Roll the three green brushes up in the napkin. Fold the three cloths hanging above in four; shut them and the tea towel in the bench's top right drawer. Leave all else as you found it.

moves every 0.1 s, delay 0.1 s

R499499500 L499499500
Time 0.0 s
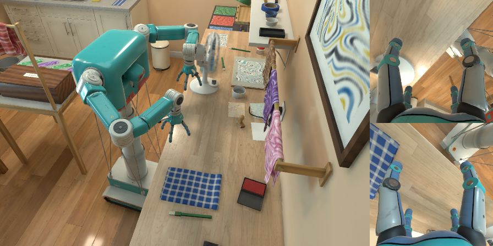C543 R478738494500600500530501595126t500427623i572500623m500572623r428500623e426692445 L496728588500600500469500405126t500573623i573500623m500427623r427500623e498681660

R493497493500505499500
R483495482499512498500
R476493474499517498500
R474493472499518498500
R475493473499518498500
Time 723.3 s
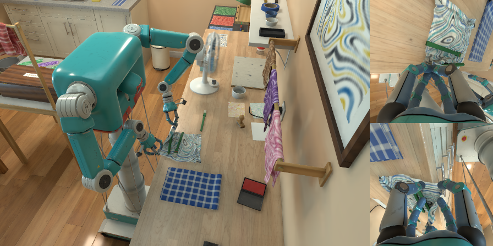C543 R454760480538592509458508590036t500475623i525500624m500525623r475500623e402724410 L473759530522581445573449455000t500507622i507500621m500495620r494500621e502658578

R518494510494494515500
R517497510494494515500
R515500509496495514500
R514502508497497512500
R513503508497497512500
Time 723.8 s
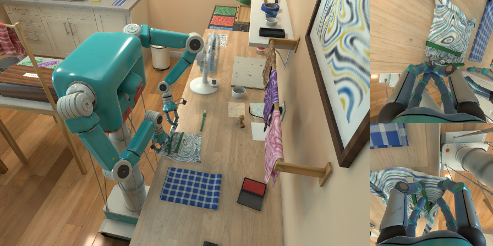C543 R462759485512599503447504585036t500475623i525500624m500525623r475500623e420722421 L473759530522581445573449455000t500507622i507500621m500495620r494500621e502658578

R511503507498497510500
R506501504499499505500
hold
R498499500500500500500
hold
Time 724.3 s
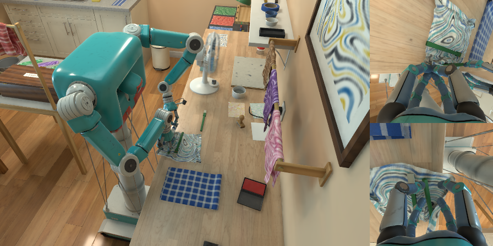C543 R466761487500600500445500583036t500475623i525500624m500525623r475500623e428720427 L473759530522581445573449455000t500507622i507500621m500495620r494500621e502658578

hold
hold
hold
hold
hold
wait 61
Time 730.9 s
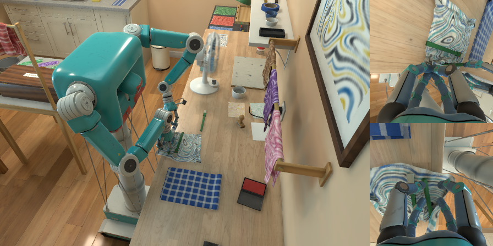C543 R466761487500600500445500583036t500475623i525500624m500525623r475500623e427720427 L473759530522581445573449455000t500507622i507500621m500495620r494500621e502658578

hold
hold
hold
hold
hold
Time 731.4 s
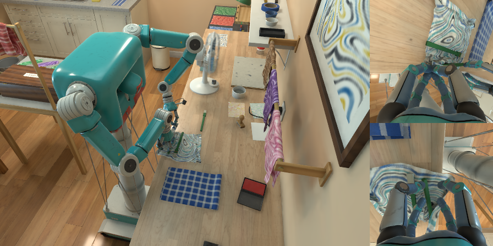C543 R466761487500600500445500583036t500475623i525500624m500525623r475500623e427720427 L473759530522581445573449455000t500507622i507500621m500495620r494500621e502658578

hold
hold
hold
hold
R502501504500496500500t500502500i497500500m500497500r503500500
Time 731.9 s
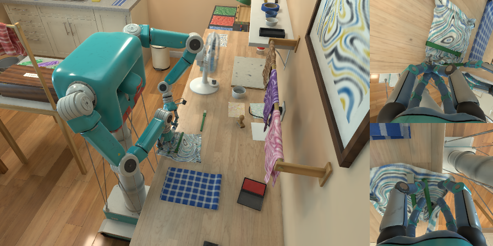C543 R466761487500600500445500583036t500475623i525500624m500525623r475500623e427720427 L473759530522581445573449455000t500507622i507500621m500495620r494500621e502658578

R505503508500493500500t500503499i494500498m500496499r505500498
R506505509500491500500t500502500i498500500m500498500r502500500
R505506508500492500500t500503499i495500498m500496499r505500499
R503506506500495500500t500501501i501500501m500499501r500500501
R502507505t500503499i495500498m500495498r505500498
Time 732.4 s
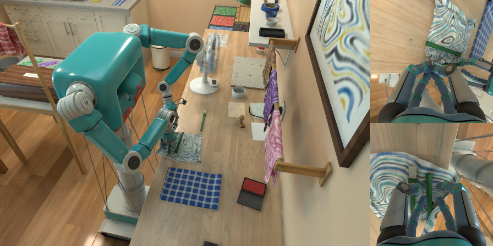C543 R468764490500600500435500576029t500479623i520500622m500521622r480500623e431719429 L473759530522581445573449455000t500507622i507500621m500495620r494500621e502658578

R501508504t500499501i502500501m500501501r499500501
R500508504
hold
R499501500m500501500
Rr499500500
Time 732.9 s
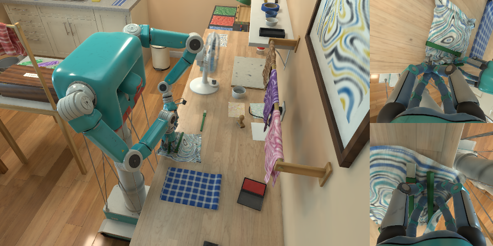C543 R469767492500600500434500575030t500478624i521500623m500521623r479500623e431719431 L473759530522581445573449455000t500507622i507500621m500495620r494500621e502658578

R500499500
hold
hold
hold
hold
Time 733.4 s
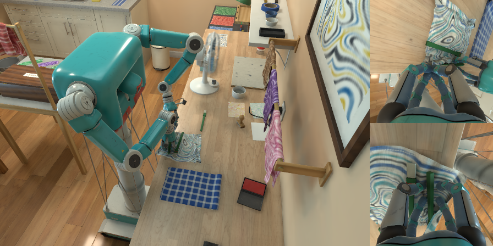C543 R469768492500600500434500575030t500478624i522500623m500522623r478500623e431719431 L473759530522581445573449455000t500507622i507500621m500495620r494500621e502658578

Rt500504500i497500500m500498500r503500500
Rt500506500i495500500m500495500r506500500
Rt500506500i495500500
Rt500506500i494500500m500495500r506500500
Rt500506500i494500500m500495500r506500500
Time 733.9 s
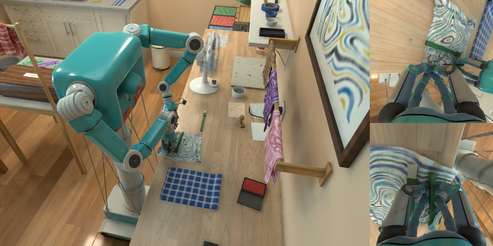C543 R469767492500600500434500575020t500484624i517500623m500518623r483500624e431719431 L473759530522581445573449455000t500507622i507500621m500495620r494500621e502658578

Rt500506499i494500499m500495500r506500499
Rt500500499i499500499m500495500r506500499
Rt500506497i492500496m500494497r507500496
Rt500511494i484500492m500487492r514500492
Rt500516492i478500488m500480488r520500487
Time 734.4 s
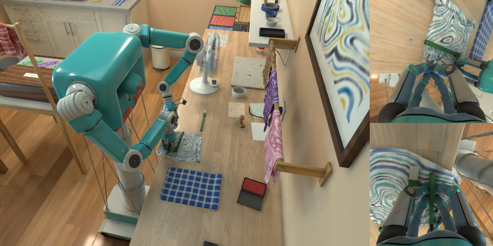C543 R469767492500600500434500575013t500488623i514500623m500514623r488500623e431719431 L473759530522581445573449455000t500507622i507500621m500495620r494500621e502658578

hold
Rm500482489
Rr518500489
hold
hold
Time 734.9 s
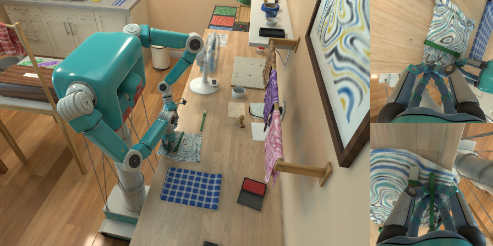C543 R469768492500600500434500575010t500489623i513500623m500513622r489500622e431719431 L473759530522581445573449455000t500507622i507500621m500495620r494500621e502658578

hold
R499498496t500515491i479500487m500481489r520500488
R499498492t500516490i478500486m500480488r521500487
R498498490i477500486
R498498491
R499498491
R499498491
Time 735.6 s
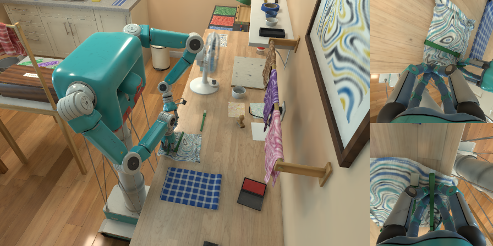C543 R469767488500600500434500575009t500490623i513500623m500513622r490500622e430719428 L473759530522581445573449455000t500507622i507500621m500495620r494500621e502658578

R499498491
R499498490
R499498490
R499498491e494501494
R498499491
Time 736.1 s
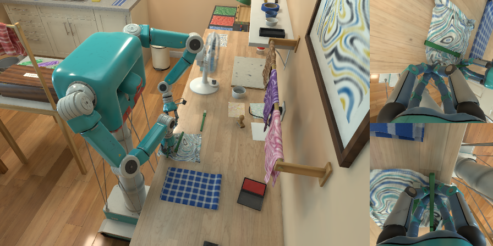C543 R468767483500600500434500575009t500490623i513500623m500513622r490500622e429719423 L473759530522581445573449455000t500507622i507500621m500495620r494500621e502658578

R498499490
R499498490
R499498491
R499498491
R499498491
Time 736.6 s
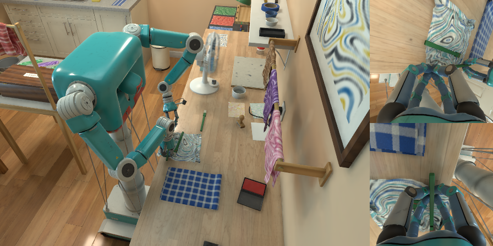C543 R468766478500600500434500575009t500490623i513500623m500513622r490500622e427719420 L473759530522581445573449455000t500507622i507500621m500495620r494500621e502658578

R499498491
R498498491
Ri477500485r519500488
hold
hold
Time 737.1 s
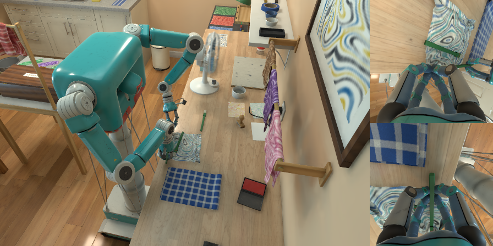C543 R468766474500600500434500575009t500490623i513500623m500513622r490500622e425718416 L473759530522581445573449455000t500507622i507500621m500495620r494500621e502658578

hold
R500497501i478501486m500481489r518501489 L496501500501500497500
R501496501500501500500t500514491i479501487m500483490r517501490 L493504500503500495500e499512496
R502495502500502500500t500513492i480501488m500484491r516501491 L491505500505501495500e497515494
R501496502500502500500r515501491 L490505500505501495500e498514495
R501496503500502500500t500513493i481501489m500485492r515501492 L491505499504501494500e497516495
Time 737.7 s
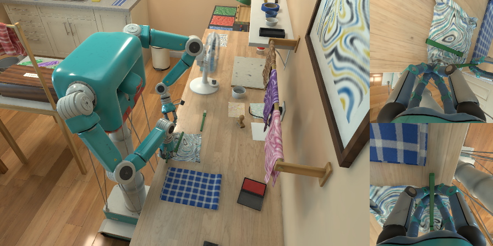C543 R468765474500600500435500576010t500490623i513500623m500513622r490500622e426718417 L471761530526581448570447452000t500507622i507500621m500495620r494500621e501662576

R501497504500502500500i482501489r514501492 L491506499504500494500e496518495
R501497506500503499500t500512493i482501489m500486492r514501492 L491506500505500495500e495518496
R500498508500503499500i482501489r514501492 L491507500505500495500e495519498
R499499510500503500500i482501490 L492507500504501494500e494519497
R499499511500503500500i482501490m500486493r514501493 L492507500504501494500e494519496
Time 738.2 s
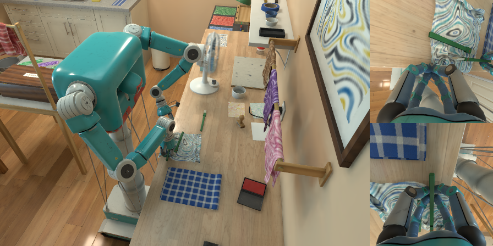C543 R469764477501600500439500579010t500490623i513500623m500513622r489500622e427719419 L467765529534583455565445447000t500507622i507500621m500495620r494500621e499671574

R499499511500503500500i482501490r514501493 L493506500505500495500e493518497
R499501510500503500500 L493506500505500495500e493518500
R500501510 L494504500e494514503
R499502510500501500500 L496503500e496509506
R499502510500501500500 L498501501e497506509
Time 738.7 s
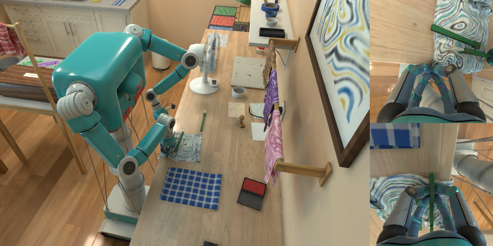C543 R469765482500600500443500582010t500490623i513500623m500513623r489500623e427720424 L464768529540582460559443443000t500507622i507500621m500495620r494500621e496680573

R499503510 Le497506510
R498503510500501500500 L499500500e498505510
R498503510 L499500500e497505509
hold
hold
